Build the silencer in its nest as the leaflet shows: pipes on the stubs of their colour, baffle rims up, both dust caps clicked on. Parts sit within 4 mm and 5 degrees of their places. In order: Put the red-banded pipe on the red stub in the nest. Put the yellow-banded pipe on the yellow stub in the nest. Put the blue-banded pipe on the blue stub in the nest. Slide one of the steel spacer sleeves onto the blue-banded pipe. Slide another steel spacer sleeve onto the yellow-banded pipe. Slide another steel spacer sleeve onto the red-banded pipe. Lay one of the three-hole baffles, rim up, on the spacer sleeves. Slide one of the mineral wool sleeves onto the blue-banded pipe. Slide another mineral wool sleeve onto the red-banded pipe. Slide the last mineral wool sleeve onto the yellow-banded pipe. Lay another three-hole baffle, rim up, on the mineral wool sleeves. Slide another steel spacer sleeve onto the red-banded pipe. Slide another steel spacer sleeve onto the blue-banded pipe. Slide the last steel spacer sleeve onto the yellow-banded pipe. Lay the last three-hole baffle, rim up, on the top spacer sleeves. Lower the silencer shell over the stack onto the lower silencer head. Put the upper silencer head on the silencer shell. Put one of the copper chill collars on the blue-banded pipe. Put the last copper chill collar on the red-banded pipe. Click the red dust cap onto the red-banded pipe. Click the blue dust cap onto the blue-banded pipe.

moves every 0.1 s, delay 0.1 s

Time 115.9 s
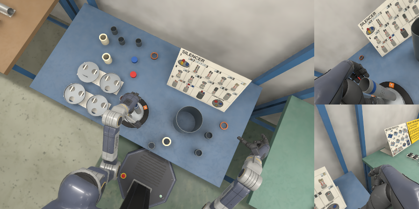C580 R611732253490577564599500515063t515494624i515599625m506544575r490540567l479539560e561743162 L471750294502600500455500411049t515485624i521421625m504421626r487421621l473419609e442748214

R486542497502487501500t500510500 L491465504500496496500
R484547496502485500500t500503500i500496500r500500499 L492473509500492494500
R484548496502485500500t500501500i500501500 L495485514500488492500
R484548496501485501500t500506500i500496500m500500499 L498492516500487490500
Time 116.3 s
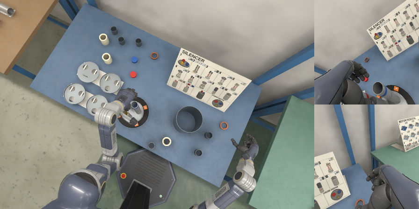C580 R605749252477575563594501533044t515506625i515586626m506544575r490540566l479539560e544747159 L468737297507600500461503408049t515485624i521421625m504421626r487421621l473419609e446746225

R485548496501484501500t500499500i500501500m500499500 L499495515500487489500
R485547496502484500500t500504500i500496500 L500496515500486489500
R484547496502485500500t500499500i500502500 L500497515500486490500
R485546496501485501500 L500497515501487490500
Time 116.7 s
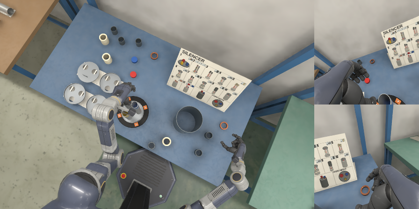C580 R598771251462573557583501555041t515508625i515584626m506543574r490540566l479539560e535748159 L468735304523597503482507402049t515485624i521421625m504421626r487421621l473419609e447745228

R486544496501486501500 L500497515501487490500
R489536497501488500500 L499497515500486490500
R492526497501491500500 L499496515500486489500
R495514498 L500496515500486489500
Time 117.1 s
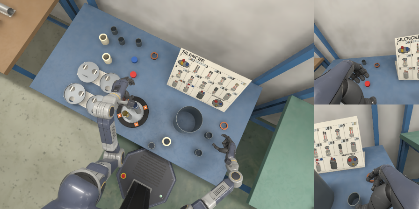C580 R591790249450571549570501571042t515508625i515586626m506543575r490540566l479539560e537748159 L469733312537593509504508400049t515485624i521421625m504421626r487421621l473419609e448745228

R497504499 L500496515501486490500
R498500499 L499497515501487490500
L500497514500487490500
R500499499500499500500 L500497514500487490500
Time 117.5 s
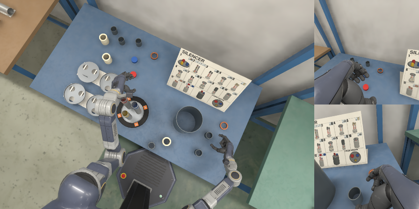C580 R590794249448571548568500574042t515508625i515586626m506543575r490540566l479539560e538747159 L469732320549585518526506404049t515485624i521421625m504421626r487421621l473419609e449745229

L500497513500488491500
L500497510500490493500
L500498507500493494500
L499499503501496497500
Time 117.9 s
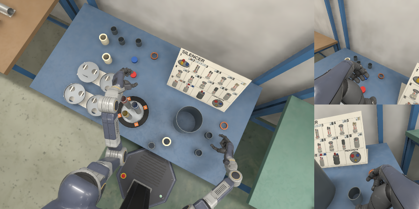C580 R590794249447571547567500574042t515508625i515586626m506543575r490540566l479539560e539747159 L470730326556578527543501410049t515485624i521421625m504421626r487421621l473419609e450744230

L500499500
L500499499
L500499499500500500500
hold
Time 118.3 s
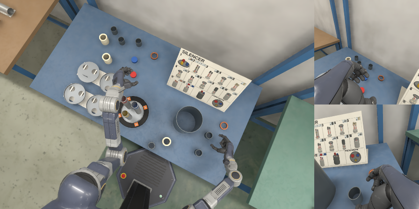C580 R590794249447571547567500574042t515508625i515586626m506543575r490540566l479539560e539747159 L470730327557577530546500411049t515485624i521421625m504421626r487421621l473419609e450744230

hold
R494508505
R488517511
R485521513
R486519513500501499500e505499498
